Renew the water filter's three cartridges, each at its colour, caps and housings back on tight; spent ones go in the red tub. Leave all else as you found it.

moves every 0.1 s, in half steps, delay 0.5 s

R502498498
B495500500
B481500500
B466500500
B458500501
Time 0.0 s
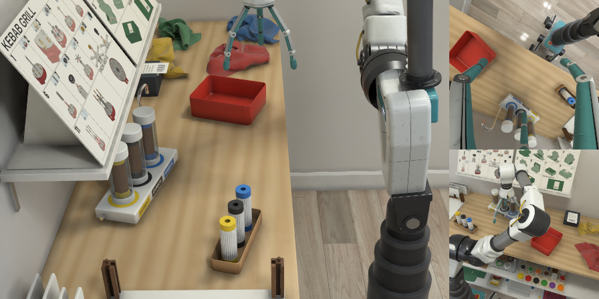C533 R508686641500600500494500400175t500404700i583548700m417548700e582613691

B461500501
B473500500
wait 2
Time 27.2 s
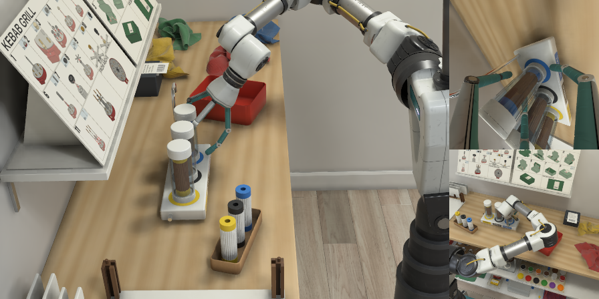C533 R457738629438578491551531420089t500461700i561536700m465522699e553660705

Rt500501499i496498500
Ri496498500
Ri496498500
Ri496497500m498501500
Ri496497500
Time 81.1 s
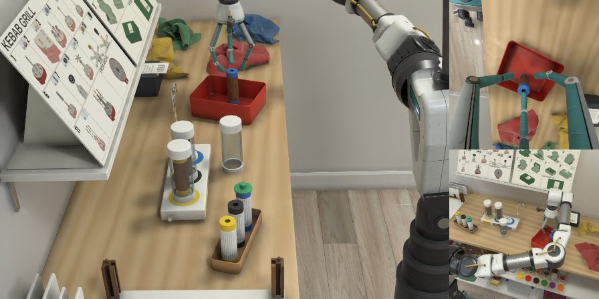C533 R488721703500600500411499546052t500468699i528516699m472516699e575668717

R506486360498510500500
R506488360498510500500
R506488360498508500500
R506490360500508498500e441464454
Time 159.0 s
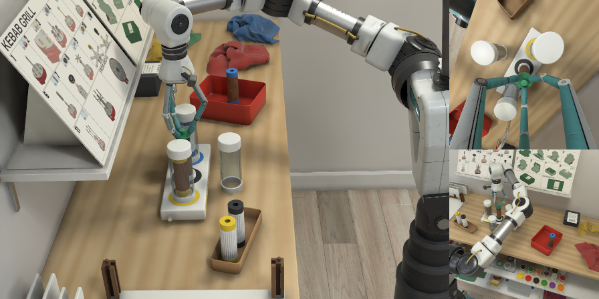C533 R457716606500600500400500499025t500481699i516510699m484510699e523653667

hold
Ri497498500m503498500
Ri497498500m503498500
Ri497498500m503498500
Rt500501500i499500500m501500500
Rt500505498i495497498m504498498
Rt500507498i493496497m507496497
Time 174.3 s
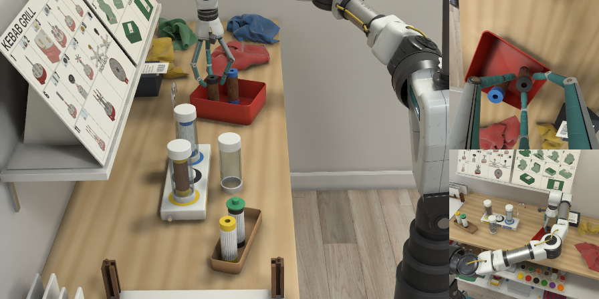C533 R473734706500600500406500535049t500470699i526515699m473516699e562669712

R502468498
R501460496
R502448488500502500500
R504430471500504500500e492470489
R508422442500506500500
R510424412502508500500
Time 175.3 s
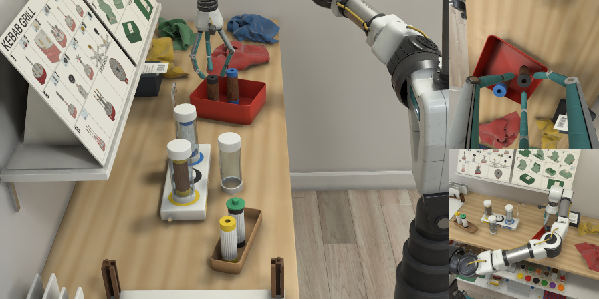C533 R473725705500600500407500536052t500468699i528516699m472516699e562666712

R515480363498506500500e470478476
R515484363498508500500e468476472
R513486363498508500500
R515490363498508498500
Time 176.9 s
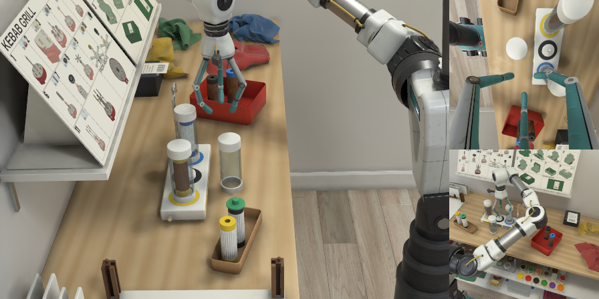C533 R482710620500600501414499551052t500468699i528516699m472516699e539648687

R515510363500506500500e459488399
R515512363500508500500e463490394
R515516363498508502500
R515520365498508502500
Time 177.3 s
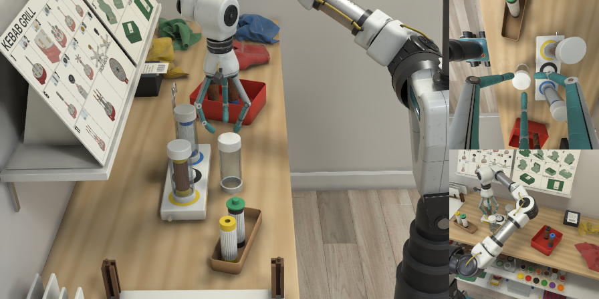C533 R484711597500600500417500555052t500468699i528516699m472516699e530643673

R514526375498508502500
R511532393
R507532422498506500500
R505526453
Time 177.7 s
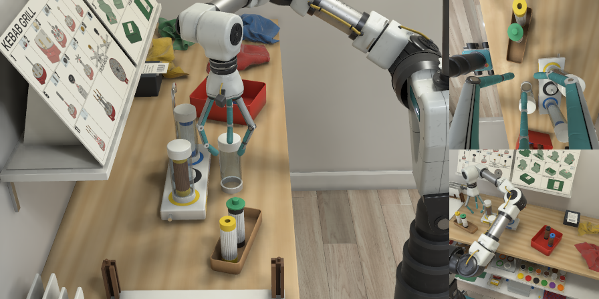C533 R487712574500600501419500558052t500468699i528516699m472516699e523641655

R505516479
hold
hold
R502500498
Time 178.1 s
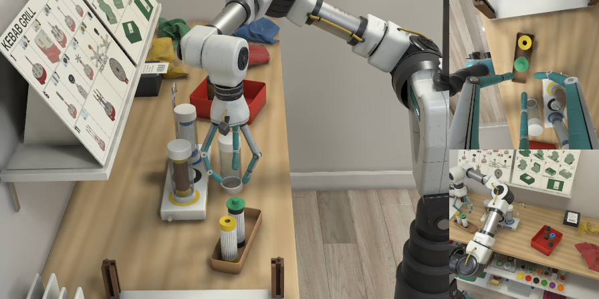C533 R489717553500600501422499562052t500468699i528516699m472516699e519642637

hold
hold
hold
R502512498e499500496
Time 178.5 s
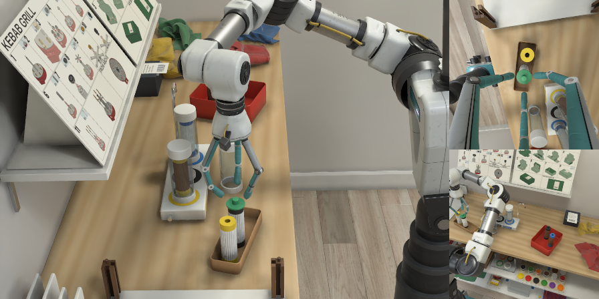C533 R490720548500600500423500563052t500468699i528516699m472516699e517644632

R502528498e495508497
R502550498
R502562498
R502560498
R502548498
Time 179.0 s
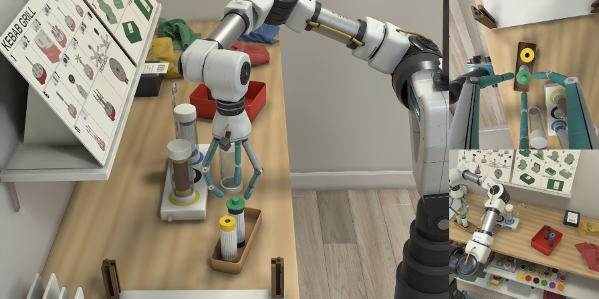C533 R490721548500600500423500563052t500468699i528516699m472516699e517644633

R504528497
hold
hold
hold
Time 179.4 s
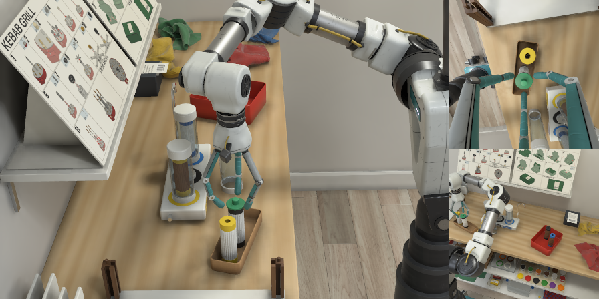C533 R490729548500600500423500563052t500468699i528516699m472516699e516646632

hold
hold
Rt500502500i498499500m502499500
Rt500507500i493496500m507496500
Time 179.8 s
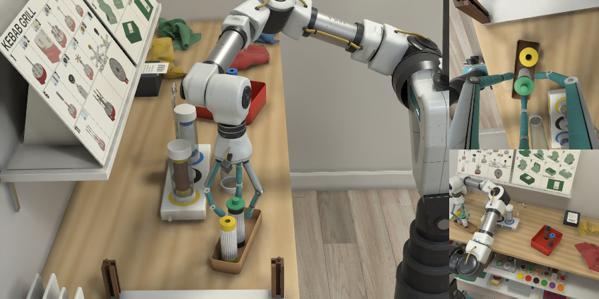C533 R490734548500600500423500563052t500468699i528516699m472516699e515649632

Rt500511500i490494500m510494500
Rt500501500i498499500m502498500
Rt500506499i493496498m508495498
Rt500509497i488493496m513493496
Rt500511497i486492496m514492496
hold
R502496498
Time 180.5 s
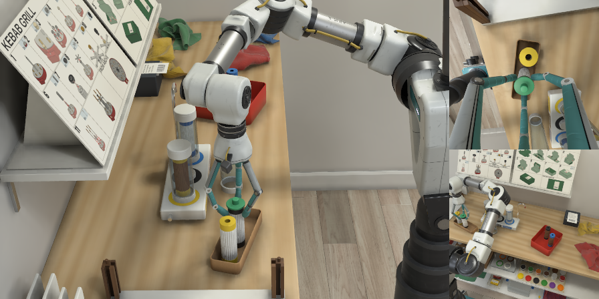C533 R490734548500600500423500563034t500477699i520511699m480512700e515649632

R502482498
R502466498
R502450498
R502442500
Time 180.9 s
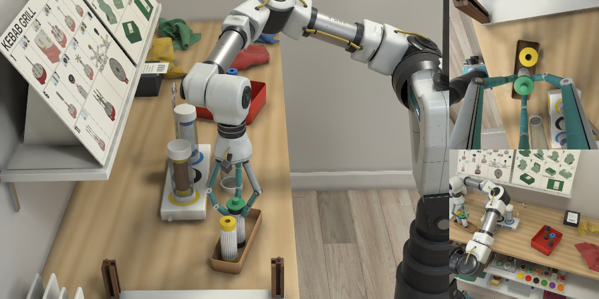C533 R490734548500600500423500563030t500478698i519511699m481510699e515649632

R500428502502504500500
R497414510502510500500
R488398526500514500500e525456517
R478388546500514500500
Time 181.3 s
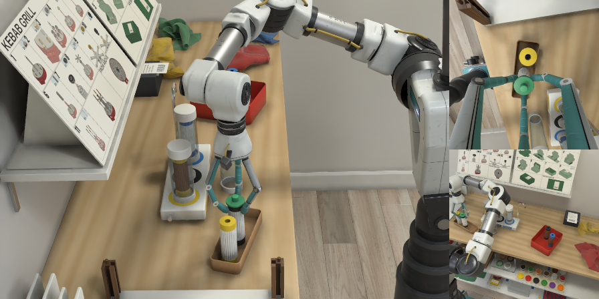C533 R490731547500600500423500563030t500478698i518511699m481510699e515648632

R467386565500514500500
R461390578500514500500
R456398587500516500500
R453406594502516500500
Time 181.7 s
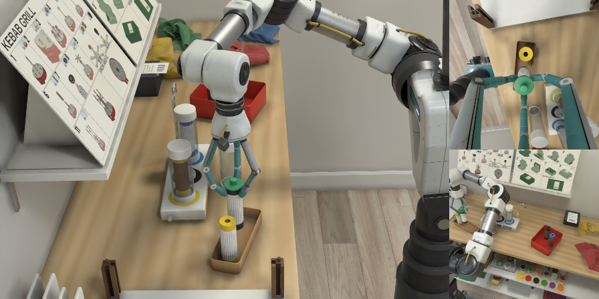C533 R489719549500600500425500566030t500478698i518511699m481510699e517644633

R450412600502516500500
R448420602502514500500
R445428607502516500500e519488534
R443440611502516500500e517492532
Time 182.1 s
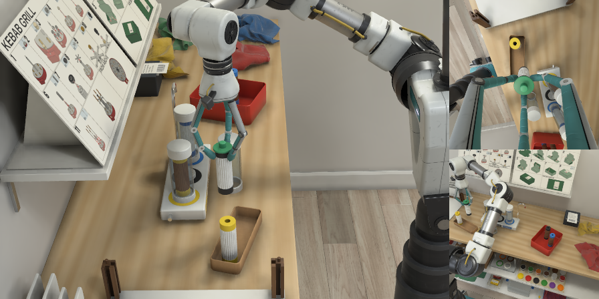C533 R483701560500600500431500572030t500478698i518511699m481510699e522637639

R442466615502516502500e509504537
R441500613502514502500t500508498m513494496e502516540
R448546600500514502500e497532553
R459584581500514500500
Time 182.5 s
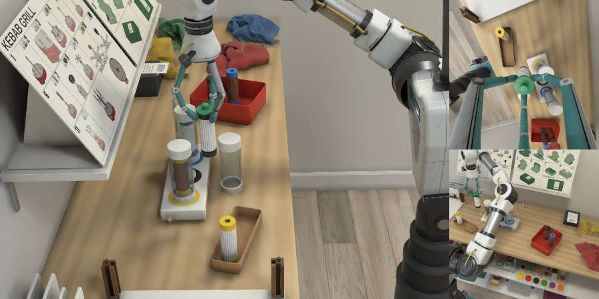C533 R474686577500600500437500578030t500478698i518511699m481510699e525634646

R473614554500514500500
R483626535502514500500
R492624517502510502500
R499608504
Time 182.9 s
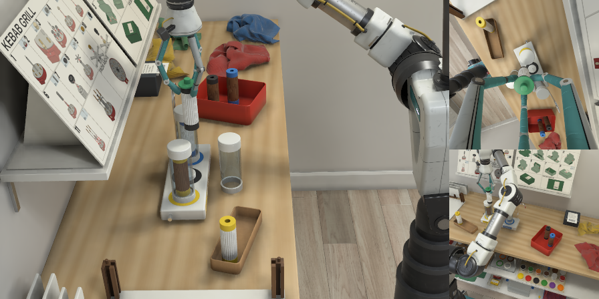C533 R463682596500600500444500583030t500478698i518511699m481511699e527633652

R502576498e493532519
R502546498e495520511
R502520498500502500500e499508504
hold
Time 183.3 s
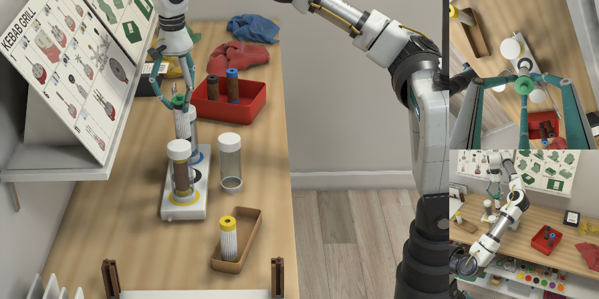C533 R458701606501600500451500587030t500478698i518511699m481511699e526641661

hold
hold
hold
R502506498
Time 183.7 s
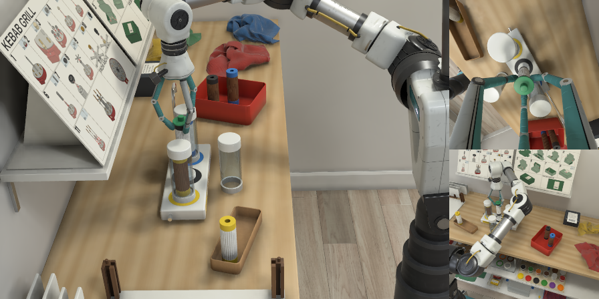C533 R457714606500600500453499588030t500478698i518511699m481511699e525647665

R502514498
R502522498
R502522498
R502522498
R502522498
R504524497
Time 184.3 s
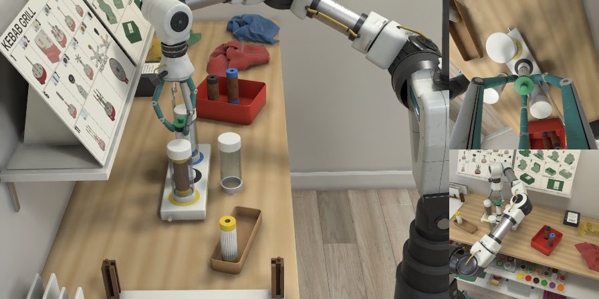C533 R457715606500600500453500588030t500478698i518511699m481511699e524647665

R504524497
R504516497
hold
hold
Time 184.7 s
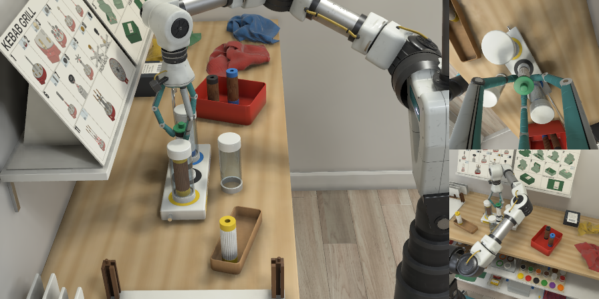C533 R457719606500600500453500588030t500478698i518511699m481511699e524649666

Ri487494496m513493496
hold
hold
Rt500504499i493496498m507497498
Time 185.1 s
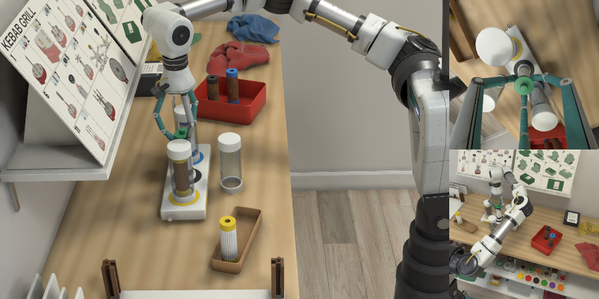C533 R457723606500600500453500588030t500478698i518511699m481511699e523651666

Rt500499500i500499500m501500500
Ri501500500m499501500
Rt500499500i501501500m499501500
Rt500498500i502501500m498501500
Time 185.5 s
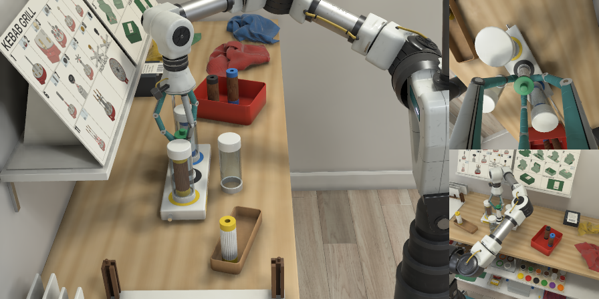C533 R457723606500600500453500588030t500478698i518511699m481511699e523651667

Rt500497500i502501500m498501500
Rt500491500i508505500m492505500
Rt500486501i512507500m488507500
Ri511506500
hold
Rm498501500
hold
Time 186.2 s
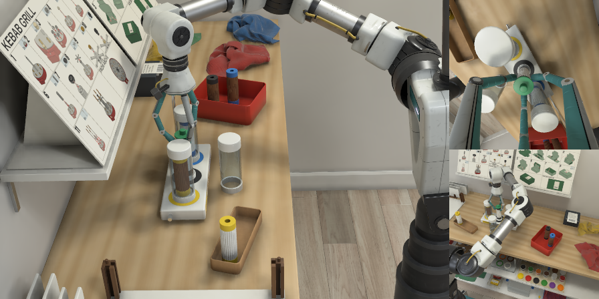C533 R457723606500600500453500588039t500474698i522513699m478513699e523651667

hold
hold
hold
hold
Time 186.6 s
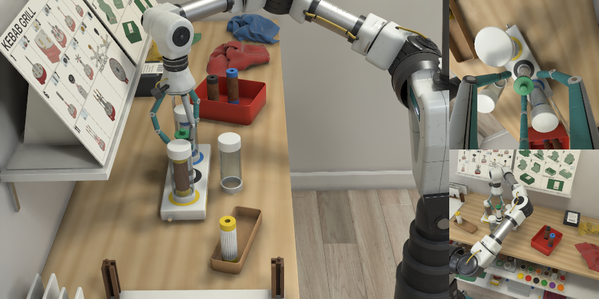C533 R457723606500600500453500588065t500461699i534519699m466519699e523651667

R502488498
R502474498
R502448498
R502420498
R516406496500490500500
R536410495500476500500e521464503
R564440493500462500500e528472524
R590482491500454500500e533488546
R606518491500450500500e535504562
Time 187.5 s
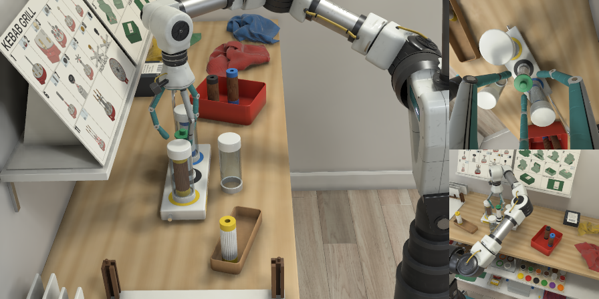C533 R457718606500600500453500588065t500461699i534519699m466519699e524650666

R612538490500450498500
R602540492500450498500
R582538492500450498500
R556530494500460498500
